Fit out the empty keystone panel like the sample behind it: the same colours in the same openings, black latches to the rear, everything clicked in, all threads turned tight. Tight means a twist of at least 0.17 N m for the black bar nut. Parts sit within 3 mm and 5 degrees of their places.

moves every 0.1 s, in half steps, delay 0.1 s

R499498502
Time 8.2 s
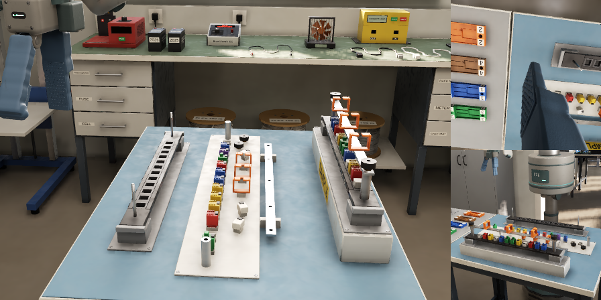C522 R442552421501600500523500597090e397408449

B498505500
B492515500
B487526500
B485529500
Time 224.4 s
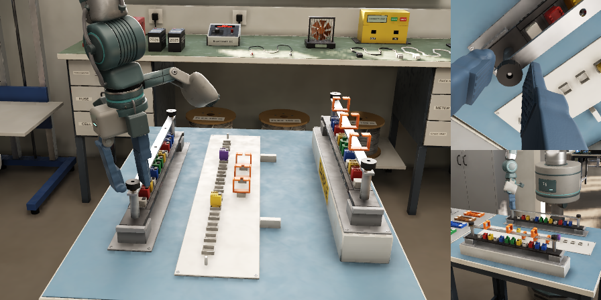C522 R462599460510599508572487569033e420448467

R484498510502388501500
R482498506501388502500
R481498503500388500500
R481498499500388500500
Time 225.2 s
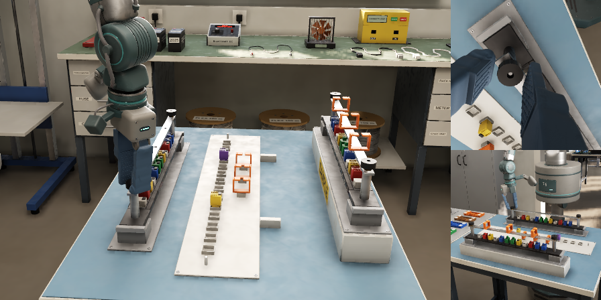C522 R456599460492599508425488565033e422450467

R490498487500390500500
R495498484500390500500
R496498484498390501500
R500498486498402500500
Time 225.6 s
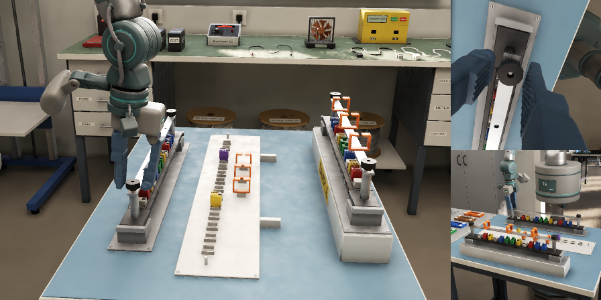C522 R455599457488599499401488489033e422450469

R502498490500418500500
R503500495500450500500
R504504501497482501483
hold
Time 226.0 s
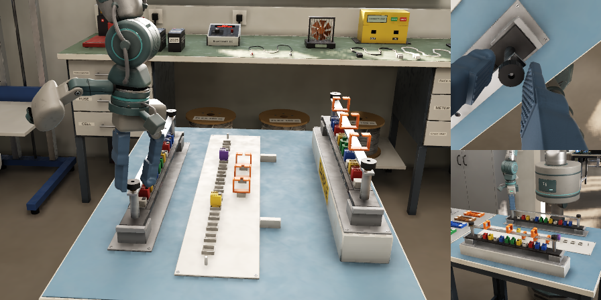C522 R456600455489599494413488452033e423450470

hold
hold
hold
hold
R497498501501500498492
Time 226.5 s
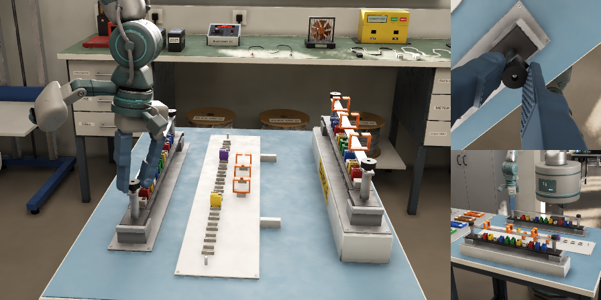C522 R456600456489599493413487452023e423450470

hold
hold
R497498503500532500500
R494498508500566500500
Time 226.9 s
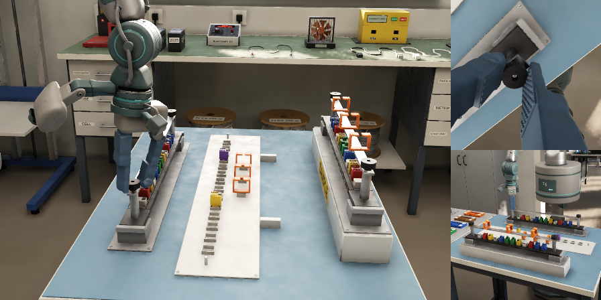C522 R456600456489599494412488454023e423450470

R494498511500592500500
R495498513500606500500
R500498514500612500500
R501498514500612500500
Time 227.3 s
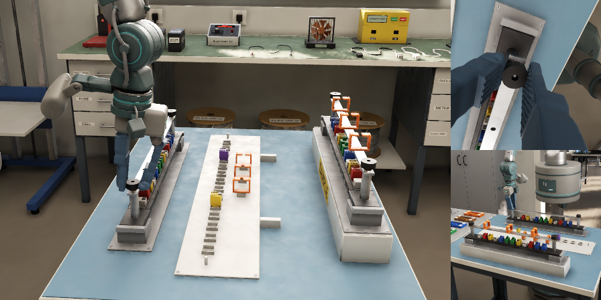C522 R456600458488599503403488521023e423451468

R503498512500612500500
R505498511500612500500
R507498510500612500500
R507498507500606500500
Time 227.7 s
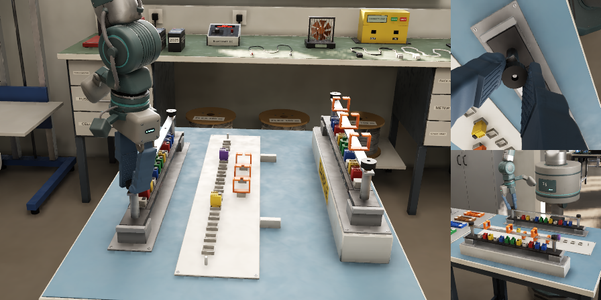C522 R458600460494599511450488586023e422450466

R506496507500580500500
R503496505500554500500
R502496504500540500500
R502496504500538500500
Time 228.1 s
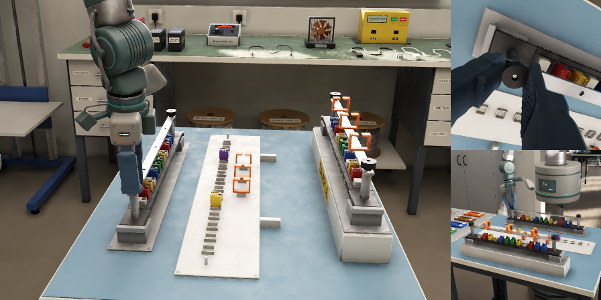C522 R459600460501599512501488599023e421450465

R502496504500538500500
R503496504500542500500
R504496501500566500500
R508496499500594500500
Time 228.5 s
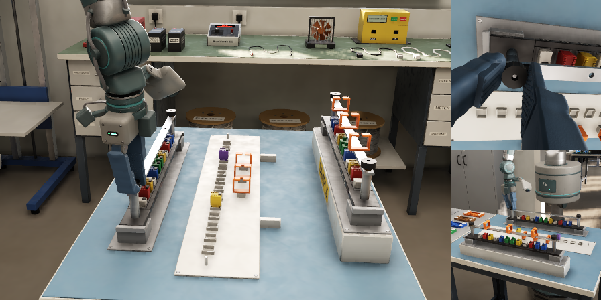C522 R460600460505599512532488594023e421449465

R507498496500610500500
R506498495499610498500
R505498494498600499500
R497498505500474500500
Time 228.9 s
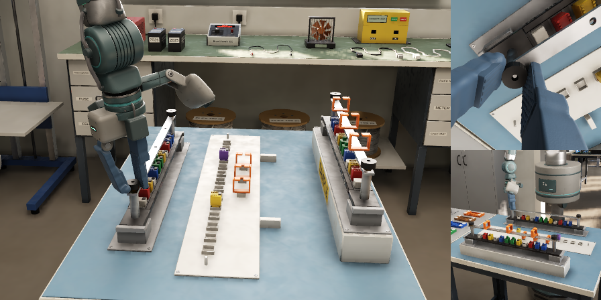C522 R462600458512599505588487545023e421448467

hold
hold
R499498502
hold
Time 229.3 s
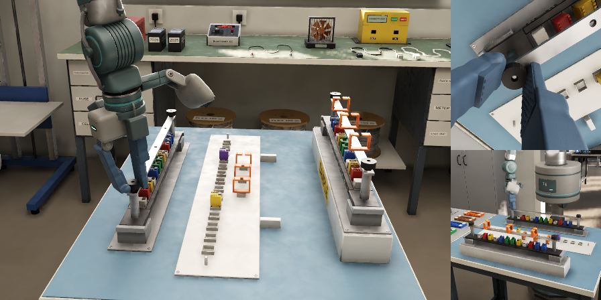C522 R461600459510599507578488562023e421448466

R500498500501502498500
R502498501501510498500
R502498501500520500500
R502498501500524500500
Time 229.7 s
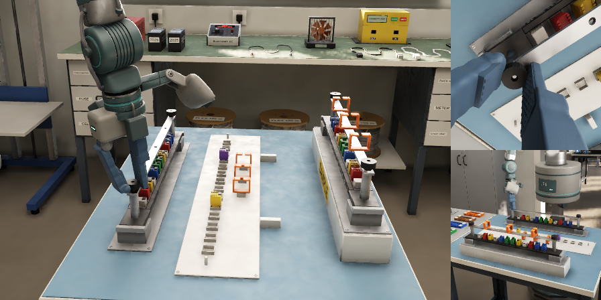C522 R462600459510599507582488557023e421448466

R502496501500522500500
R501496503501514498500
hold
hold
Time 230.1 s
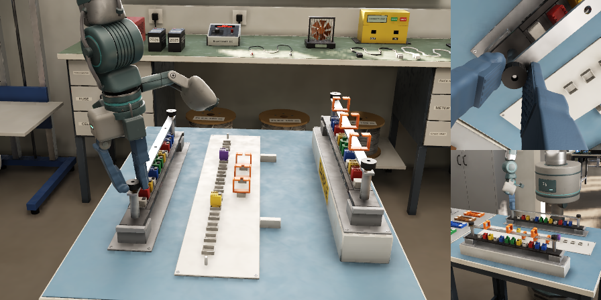C522 R462600459511599506586487549023e421448466

R499498502500500500500
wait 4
R497498501
hold
hold
hold
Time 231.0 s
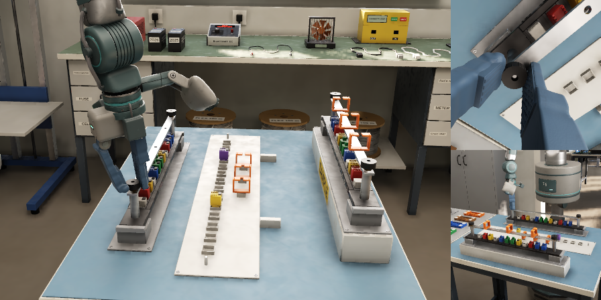C522 R462600459511599506586488549023e420448466

R497498501500500500511
hold
hold
hold
R497498501
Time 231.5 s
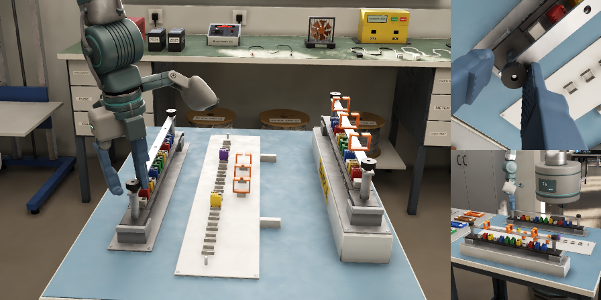C522 R462600459511599506586488549034e420448466

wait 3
R501496503500502500500
R505492507500504500500
R517478515
R530468525499504502500
R552468540498510504500
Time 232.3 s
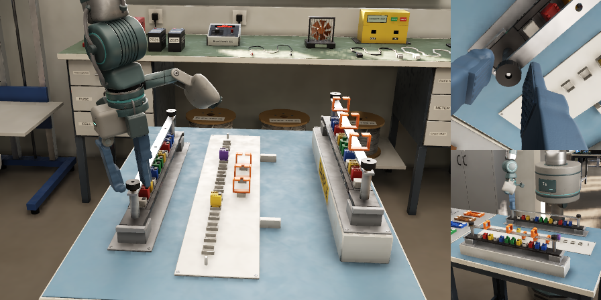C522 R466597462510599506588488547034e420446469

R572476553497514503516
R583486560497520503500
R584492563498526504500
R582496560499530504500
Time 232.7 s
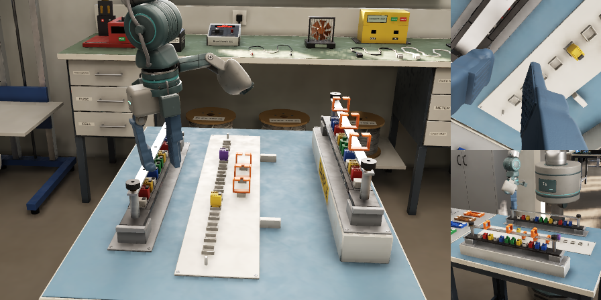C522 R480594472508600503593491536045e425450480

R582496560499532504500
R581500561499532504500
R582504560499530504500
R578518558499528504500
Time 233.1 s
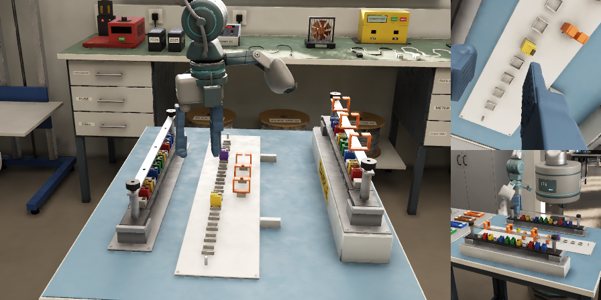C522 R498594485504600500599496514050e432460489

R573532554502524502500
R558552543502518502500
R539564529500514500500
R518560514
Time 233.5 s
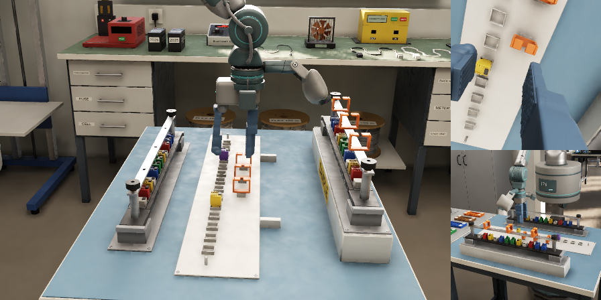C522 R513602496500600500600500498050e440479495

R506544504
R498522500502500498500
hold
hold
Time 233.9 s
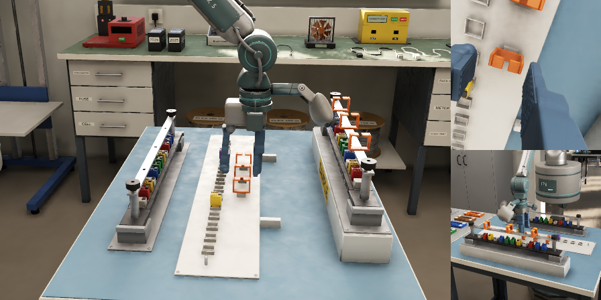C522 R514611497501600500600499496050e441484495

R498498498
R498502498
R496522496500502500500
R496542496
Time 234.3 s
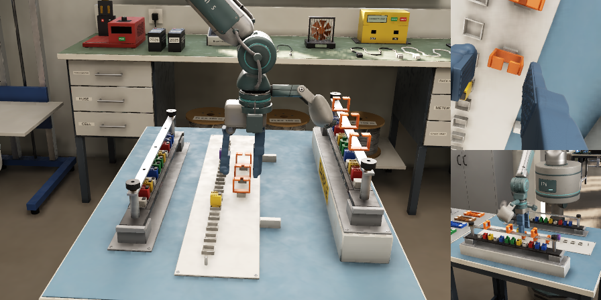C522 R515613497501600500600499495050e441486495

R494544496500502500500
R494530498
R494516498
R494508500
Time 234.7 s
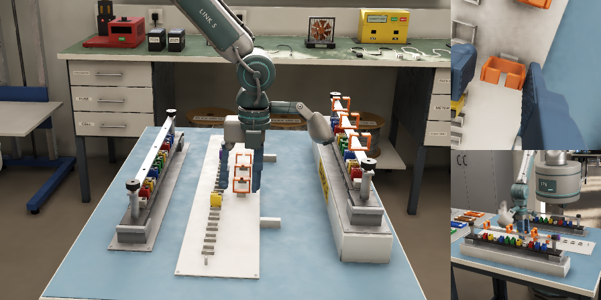C522 R514621497501600500600499494050e442492495

hold
hold
R496496498500500500460
R496496498500500500460
R498496498500500500460
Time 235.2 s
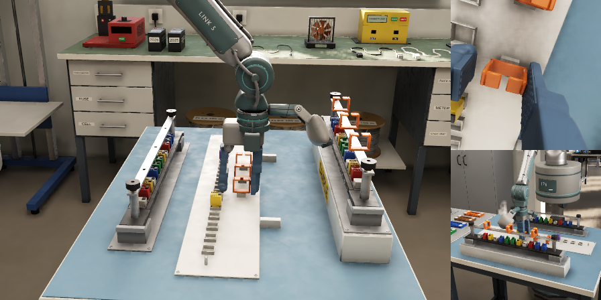C522 R514621497501600500600499494048e442492495

R498498498500500498460
R498498498500500498490
R498498498500500500490
R498498498500500500490
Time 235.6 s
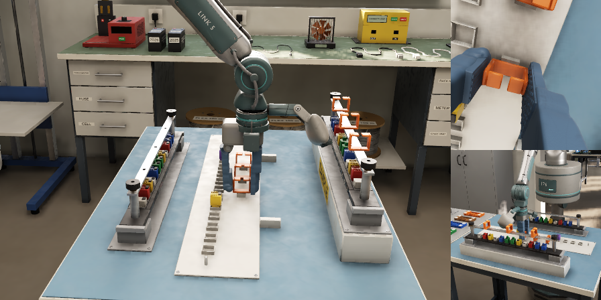C522 R514621497501600500600499494037e442492495

hold
hold
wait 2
R496476498
R494450498
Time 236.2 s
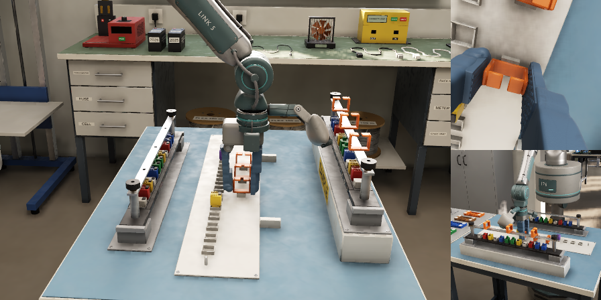C522 R514621497501600500600499494037e442491495

R488422497
R475410492
R459408485
R445418479
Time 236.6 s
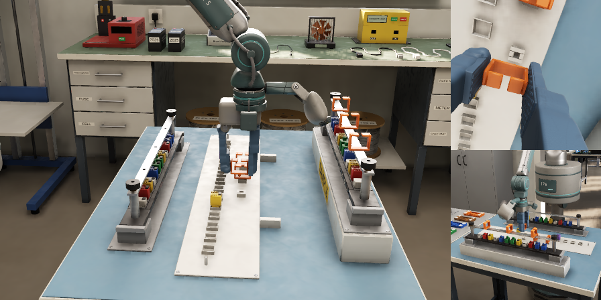C522 R510605496502600500600498494037e438473494

R428434475
R416452471
R408470468
R404484466
